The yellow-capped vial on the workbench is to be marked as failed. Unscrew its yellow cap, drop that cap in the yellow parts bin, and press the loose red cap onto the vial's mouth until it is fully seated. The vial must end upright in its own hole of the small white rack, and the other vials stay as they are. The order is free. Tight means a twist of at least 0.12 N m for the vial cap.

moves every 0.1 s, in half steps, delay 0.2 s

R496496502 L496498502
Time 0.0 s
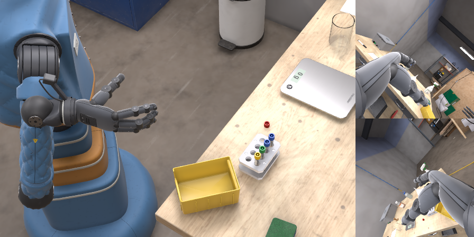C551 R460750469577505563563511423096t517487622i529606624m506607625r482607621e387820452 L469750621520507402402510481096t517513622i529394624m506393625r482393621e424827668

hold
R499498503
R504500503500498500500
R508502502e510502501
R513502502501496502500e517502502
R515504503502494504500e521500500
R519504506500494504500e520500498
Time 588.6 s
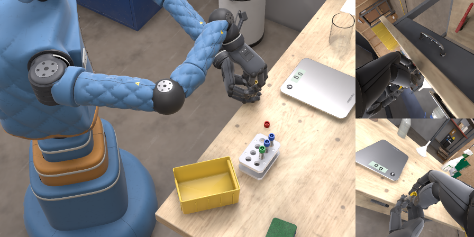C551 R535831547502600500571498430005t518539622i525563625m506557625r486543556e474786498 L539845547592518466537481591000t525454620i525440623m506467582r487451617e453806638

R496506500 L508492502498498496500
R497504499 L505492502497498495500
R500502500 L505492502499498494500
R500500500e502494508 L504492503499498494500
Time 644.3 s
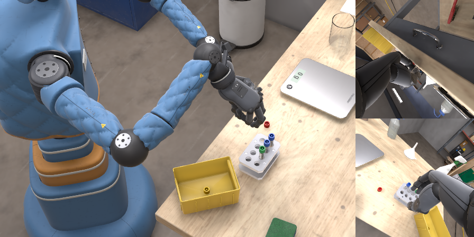C551 R528814503500600500584500446034t516522623i526572625m506572624r487540566e451787460 L540843546594503467532467589000t527450619i525440623m506468582r487452617e452810637

R542526557499506498500
R532542542
R522552524501502497500e517518527
R513558516e508520514
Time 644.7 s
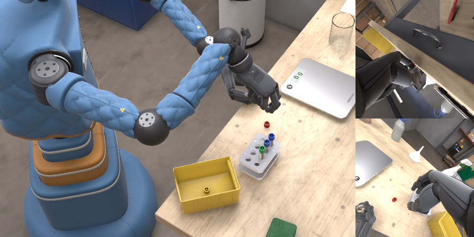C551 R540820517500600500581500441034t517522623i526572625m506572624r487540566e465789477 L540843546594503467532467589000t527450619i525440623m506468582r487452617e452810637

R509560509
R506556506
R503546505
R502530504
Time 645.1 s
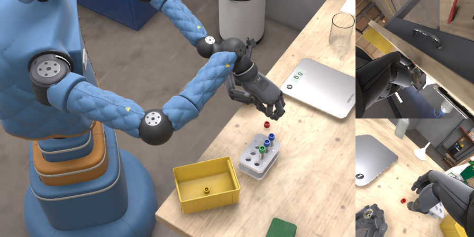C551 R543832519500600500581500441034t517522623i526572625m506572624r487540566e466792479 L540843546594503467532467589000t527450619i525440623m506468582r487452617e453810637

R501514502
hold
hold
hold
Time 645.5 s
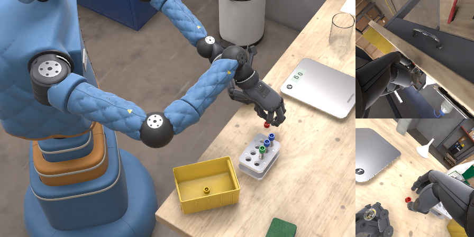C551 R544838520500600500581500441034t517522623i526572625m506572624r487540566e466796479 L540843546594503467532467589000t527450619i525440623m506468582r487452617e452810637

R496506502
R498518501
R498524501
R498522501
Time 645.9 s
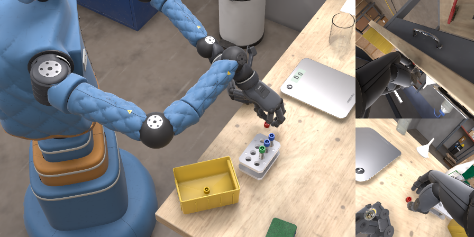C551 R544840520500600500581500441034t517522623i526572625m506572624r487540566e466796479 L540843546594503467532467589000t527450619i525440623m506468582r487452617e452810637

R496518502
R496512502
R496508502
R498504501
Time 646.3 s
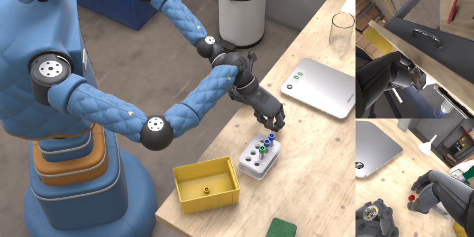C551 R544845520500600500581500441034t517522623i526572625m506572624r487540566e466799479 L540843546594503467532467589000t527450619i525440623m506468582r487452617e452810637

R498500501
hold
hold
Rt500503500i500497500m500498500
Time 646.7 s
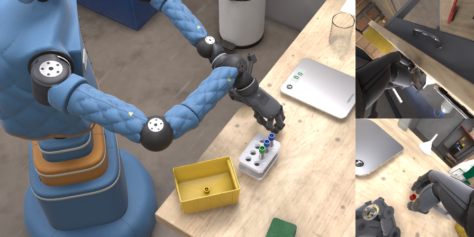C551 R544846520500600500581500441034t517522623i526572625m506572624r487540566e466800479 L540843546594503467532467589000t527450619i525440623m506468582r487452617e452810637

Rt500505500i499494500m500495500
hold
Rt500504500i499494500m500495500
Rt500504500i499494500m500495500
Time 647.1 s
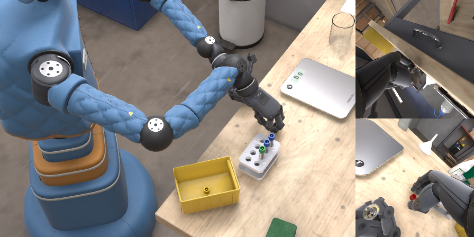C551 R544846520500600500581500441026t517526623i525567625m506568624r487540566e466800479 L540843546594503467532467589000t527450619i525440623m506468582r487452617e452810637

Ri499494500m500495500
Rt500504500i499494499m500495500
Rt500504500i499494499m500495500
Rt500504500i499495500m500495500
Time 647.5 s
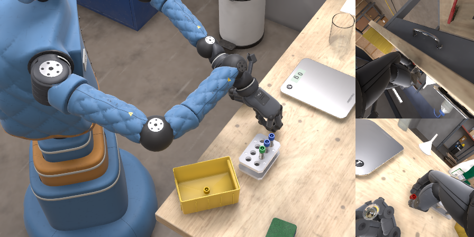C551 R544846520500600500581500441015t517530624i525560625m506562624r487540566e466800479 L540843546594503467532467589000t527450619i525440623m506468582r487452617e452810637

Rt500499500i500501500m500495500
Rt500502500i500499500m500499500
Rt501510497i500496498m500498498r500500499
Rt502517495i499492497m500495497r500500497
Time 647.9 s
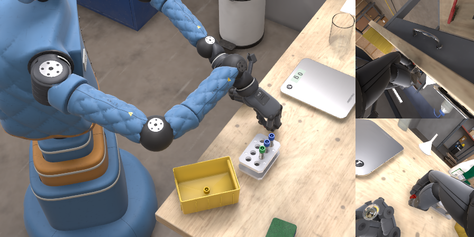C551 R544846520500600500581500441012t516530624i524558625m506558625r487540566e466800479 L540843546594503467532467589000t527450619i525440623m506468582r487452617e452810637

Rt501514496i499493498
Rt501514496i499493498m500493497r500500497
Ri499492497r500500497
Rr500500497
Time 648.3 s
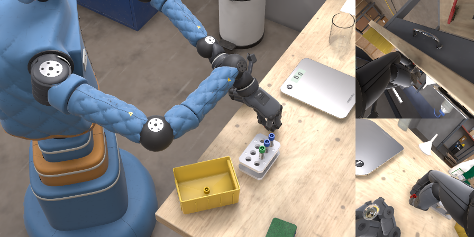C551 R544846520500600500581500441008t517533623i524557625m506559624r487540564e466800479 L540843546594503467532467589000t527450619i525440623m506468582r487452617e452810637

Rr500500497
hold
Rt502515495r500501497
hold
Rt502516495
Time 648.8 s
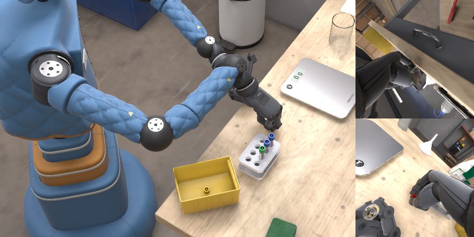C551 R544846520500600500581500441008t516533623i524557624m506558624r487540560e466800479 L540843546594503467532467589000t527450619i525440623m506468582r487452617e452810637

Ri499492497m500492497r500501499
hold
Rt502516494i499491497m500492496r500501499
Rt503517494
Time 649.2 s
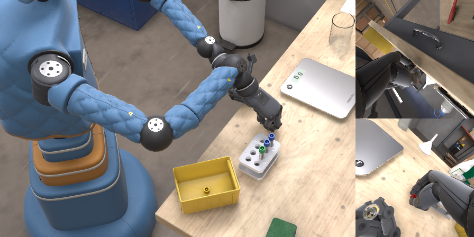C551 R544846520500600500581500441008t516533623i524557624m506558624r487542557e466800479 L540843546594503467532467589000t527450619i525440623m506468582r487452617e452810637

Rm500491496
R498494501t503519493i499490496m500490495
R496478502t502521492i499488495
R496456502t502522492m500489495
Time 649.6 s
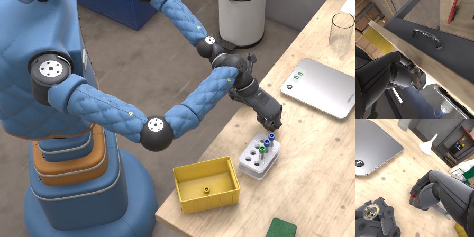C551 R544846520500600500581500441008t517534623i524557625m506558624r486543556e466800479 L540843546594503467532467589000t527450619i525440623m506468582r487452617e452810637

R496434502i499488495e507466505
R496420502t502523491
R497412506i499488495m500488494
R495414516
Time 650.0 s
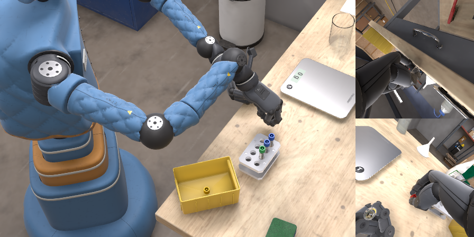C551 R544838520501600500581500441007t517534623i524556624m506558624r486543556e466796479 L540843546594503467532467589000t527450619i525440623m506468582r487452617e453810637

R488434541
R483458566
R481480583
R481492586e522492557
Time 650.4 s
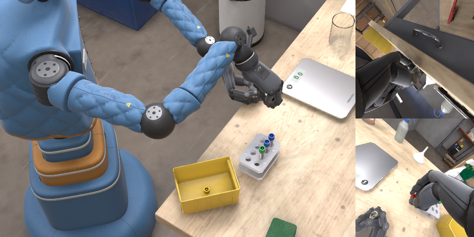C551 R542820526501600500581500441007t517534623i524556624m506558624r486543556e469788485 L540843546594503467532467589000t527450619i525440623m506468582r487452617e452810637

R479504575
R484512559
R490522535
R494524515
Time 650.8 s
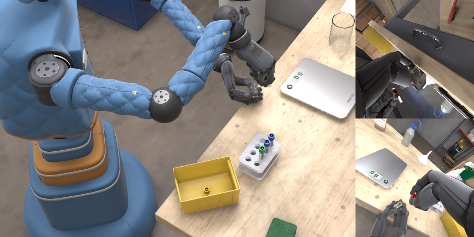C551 R539819541501600500581499441007t517534623i524556624m506558624r486543556e472787493 L540843546594503467532467589000t527450619i525440623m506468582r487452617e453810637

R497516504
hold
hold
hold
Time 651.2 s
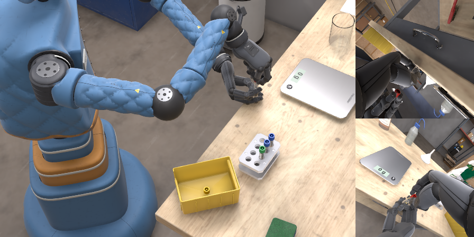C551 R538824546501600500581500441007t517534623i524556624m506558624r486543556e473790496 L540843546594503467532467589000t527450619i525440623m506468582r487452617e453810637

R496500502
R495504503
R495506503
R496506502
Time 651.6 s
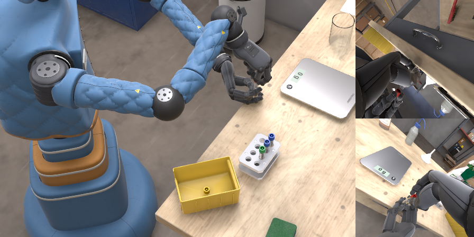C551 R538825546500600500581500441007t517534623i524556624m506558624r486543556e473790496 L540843546594503467532467589000t527450619i525440623m506468582r487452617e453810637

R498506501
R498504501
R498502501
R496502502
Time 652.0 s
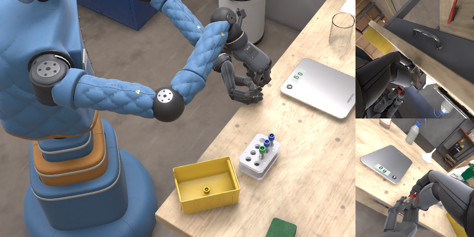C551 R538827546500600500581500441007t517534623i524556624m506558624r486543556e473791496 L540843546594503467532467589000t527450619i525440623m506468582r487452617e453810637

R496504502
R496504502
hold
hold
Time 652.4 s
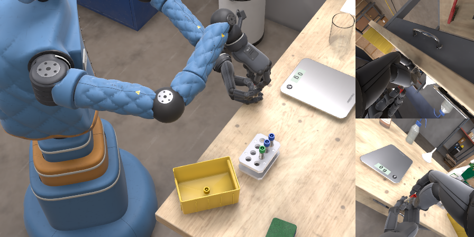C551 R538828546500600500581500441007t517534623i524556624m506558624r486543556e473792496 L540843546594503467532467589000t527450619i525440623m506468582r487452617e453810637

hold
R498498501t503527488i499486494m500486492
Rt503528488i499485494m500485492
R499500503
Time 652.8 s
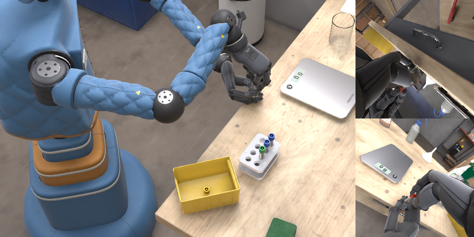C551 R538828546500600500581500441007t517534623i524556624m506558624r486543556e473792496 L540843546594503467532467589000t527450619i525440623m506468582r487452617e453810637

R499502503
R498502501
R496502502t503529487
R496504502
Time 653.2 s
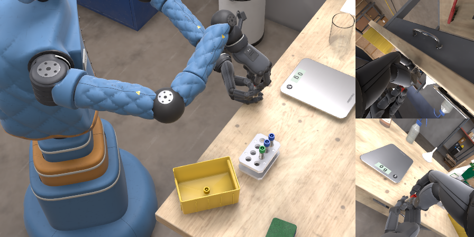C551 R538829546500600500581500441007t516534623i524556624m506558624r486543556e473793496 L540843546594503467532467589000t527450619i525440623m506468582r487452617e453810637

R496506502
R496510500
R496514500
R496516500
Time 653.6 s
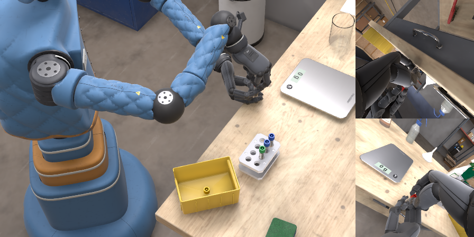C551 R538830546501600500581499441006t516534623i524555624m506558624r486543556e473793496 L540843546595503467532467589000t527450619i525440623m506467582r487452617e453810637

R496520500
hold
hold
Rt504529487m500486494
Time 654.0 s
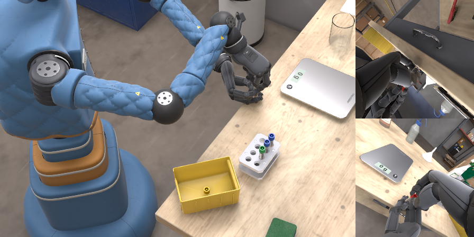C551 R538830546502600500581499441006t516534623i524555624m506558623r486543556e473793495 L540843546595503468532467589000t527450619i525440623m506467582r487452617e452810637

hold
hold
R497514499
R497508499
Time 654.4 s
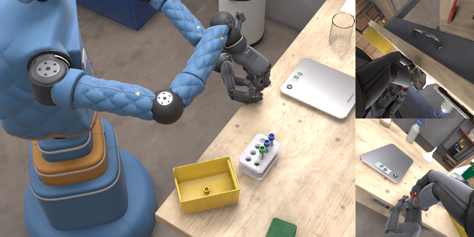C551 R538830546502600500581499441006t516534623i524555624m506558624r486543556e473793495 L540843546595503468532467589000t527450619i525440623m506467582r487452617e452810637

R498504501
R498500501
R498500501
R498498501
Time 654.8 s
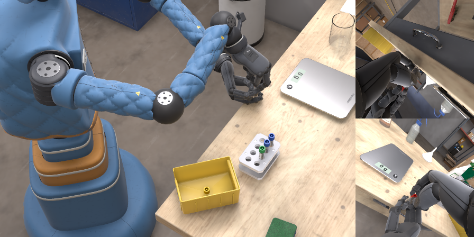C551 R538830546501600500581499441006t516534623i524555624m506558624r486543556e473793496 L540843546594503467532467589000t527450619i525440623m506468582r487452617e453810637

hold
hold
Rt502515495i499493497m500492496
Rt500499500i500499500m500499500
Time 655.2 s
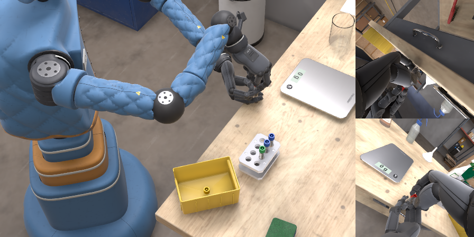C551 R538830546500600500581500441006t516535623i524555624m506559624r486543556e473793496 L540843546594504467532467589000t527450619i525440623m506468582r487452617e453810637

Ri500501500m500501500
Rt500499500i500501500m500502500
Ri500502500m500503500
Rt500499500i500503500m500503500
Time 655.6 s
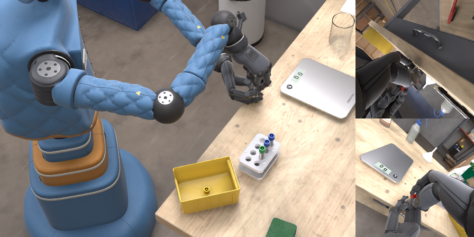C551 R538830546501600500581500441010t516532623i524557625m506560624r486543556e473793496 L540843546594503467532467589000t527450619i525440623m506468582r487452617e453810637

Rt500492500i501512500m500509500r500499504
Rt501489500i501512500r500499505
Rt501493500i501508500r500499505
Rt500498500r500499505
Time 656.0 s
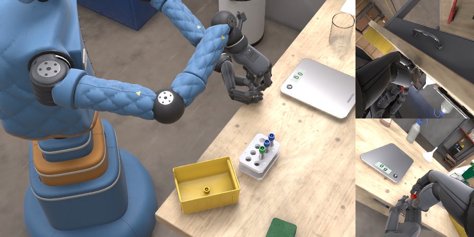C551 R538830546500600500581500441018t516529623i525562625m506564624r487542557e473793496 L540843546594503467532467589000t527450619i525440623m506468582r487452617e453810637

Rt500501500r500499505
Rr500499504
hold
hold
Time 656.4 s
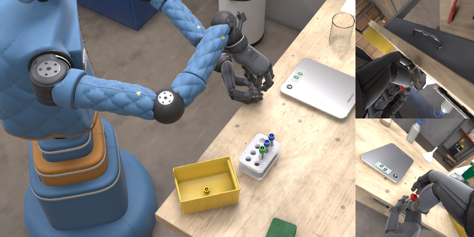C551 R538830546500600500581500441031t517523623i526570625m506570624r487541564e473793496 L540843546594503467532467589000t527450619i525440623m506468582r487452617e453810637

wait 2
R496494500
R493490499
R493486499
R496486500e501488502
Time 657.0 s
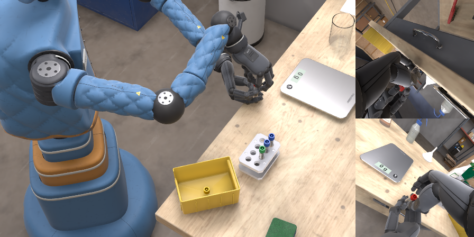C551 R537829546501600500581500441030t517523623i526570625m506570624r487540566e473793495 L540843546594503467532467589000t527450619i525440623m506468582r487452617e453810637

R498488501
R498490501
hold
hold
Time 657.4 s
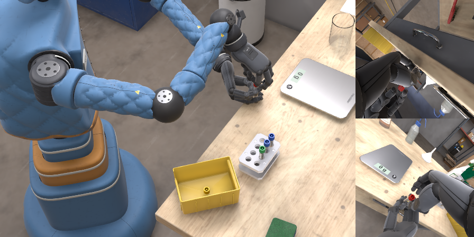C551 R537827546500600500581500441030t517523623i526570625m506570624r487540566e473791495 L540843546594503467532467589000t527450619i525440623m506468582r487452617e453810637

hold
R496498502t500504500i500495500m500495500
hold
R496498502t500504500i500495500m500495500
Rt500503500i500495500m500495500
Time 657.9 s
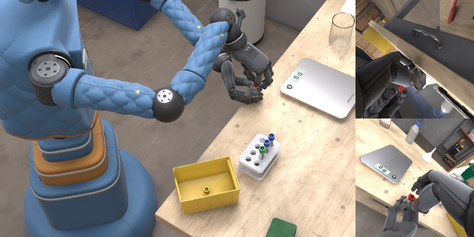C551 R537827546500600500581500441026t517525623i525567625m506567625r487540566e473791495 L540843546594503467532467589000t527450619i525440623m506468582r487452617e453810637

Rt500503500i500495500m500495500
Rt500503500i499495500m500495500
Rt500504500i499495500m500495500
Rt500504500i499494500m500495500
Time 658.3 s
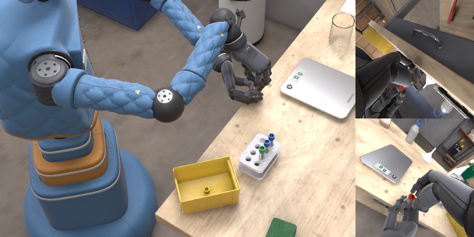C551 R537827546500600500581500441016t517529623i525561625m506561625r487540566e473791495 L540843546594503467532467589000t527450619i525440623m506468582r487452617e453810637

Rt500504501i500499500m500495500
Rt500504500m500494499
Rt500505500m500494499
Rt500502499i500497499m500498499
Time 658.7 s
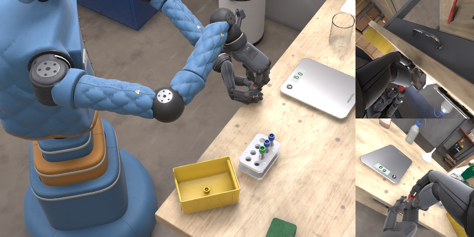C551 R537827546501600500581500441007t517533624i524558625m506556625r487540566e473791495 L540843546594503467532467589000t527450619i525440623m506468582r487452617e453810637

Rt500505498i500495499m500496498r500500499
Rt501509497i500494498m500494497r500500497
Rt501510497i500495498m500493496
Rr500500497
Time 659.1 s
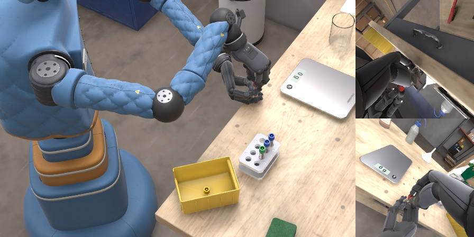C551 R537827546501600500581500441004t517536623i524556625m506556626r487540566e473791495 L540843546594503467532467589000t527450619i525440623m506468582r487452617e453810637

Rr500500497
Rr500500497
Rr500500497
Rr500500497
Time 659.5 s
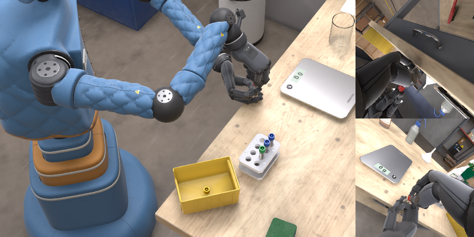C551 R537827546501600500581500441000t517540622i524554624m506555625r487540562e473791495 L540843546594503467532467589000t527450619i525440623m506468582r487452617e452811637

hold
hold
Rr500501499
hold
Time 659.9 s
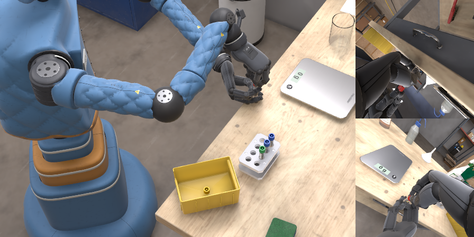C551 R537827546501600500581500441000t517540622i524554624m506555625r487542557e473791495 L540843546594503467532467589000t527450619i525440623m506468582r487452617e452811637

hold
Rr500501499
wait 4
R496502502t501510496i500494498m500492496r500501500
R496504502t501512495i499493497m500491495
R496506500t501513495
R496510500
R496512500
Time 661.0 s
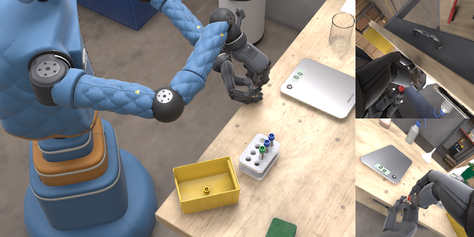C551 R537827546501600500581499441000t517540622i524554624m506555625r486543557e473791495 L540843546594503467532467589000t527450619i525440623m506468582r487452617e452811637

R496516500
R496518500
R494522501
R494524501
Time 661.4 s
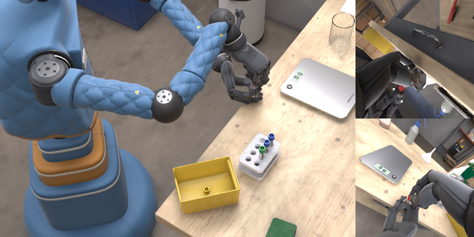C551 R537827546501600500581499441000t517540622i524554624m506555625r486543557e473791495 L540843546594503467532467589000t527450619i525440623m506468582r487452617e452811637

R496528500
R496530500
R493532499
R493534499
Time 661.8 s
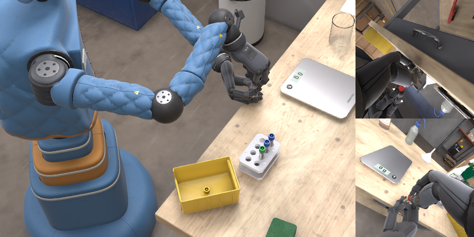C551 R537827546502600501581499441000t517540622i524554623m506555624r486543557e473791495 L540843546595503467532467589000t527450619i525440623m506468582r487452617e452811637

hold
hold
R495536498
R496538497
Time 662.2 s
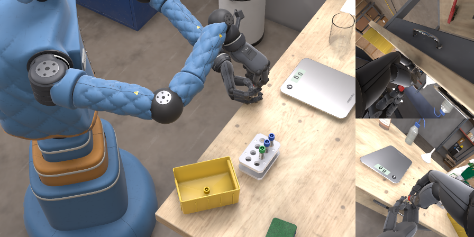C551 R537827546502600501581498441000t517540622i524554623m506555624r486543557e473792495 L540843546594503467532467589000t527450619i525440623m506468582r487452617e452811637

R495540498
R495542498
R495546498
R495548498
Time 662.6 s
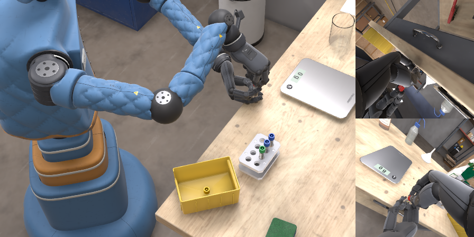C551 R537827546503600501581498441000t517540622i524554623m506555624r486543557e473792495 L540843546595503467532467589000t527450619i525440623m506468582r487452617e452811637

hold
hold
hold
hold
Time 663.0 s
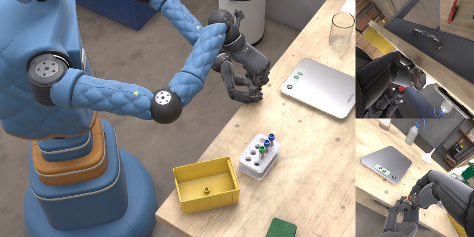C551 R537827546503600501581498441000t517540622i524554623m506555624r486543557e473792495 L540843546595503467532467589000t527450619i525439623m506468582r487452617e452811636

hold
R495540498
R495534498
R497524499
R497516499
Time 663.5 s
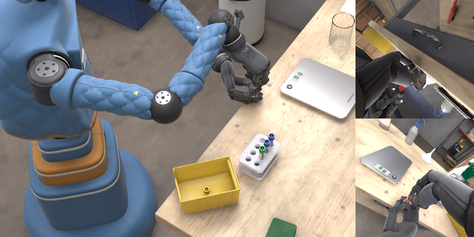C551 R537827546503600501581499441000t517540622i524554623m506555624r486543557e473792495 L540843546595503467532467589000t527450619i525440623m506468582r487452617e452811636

R498508501
R498502501
R496498502
R496496502
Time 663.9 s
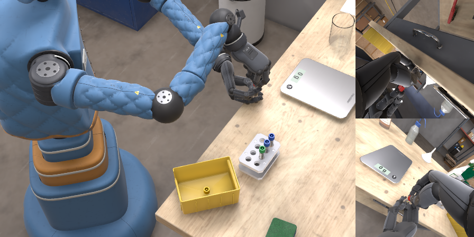C551 R537827546501600500581500441000t517540622i524554623m506555624r486543557e473792495 L540843546594503467532467589000t527450619i525440623m506468582r487452617e453811637

hold
hold
R496494502t501510496i500495498m500493496
Rt500499499i500504500m500502499r500498504
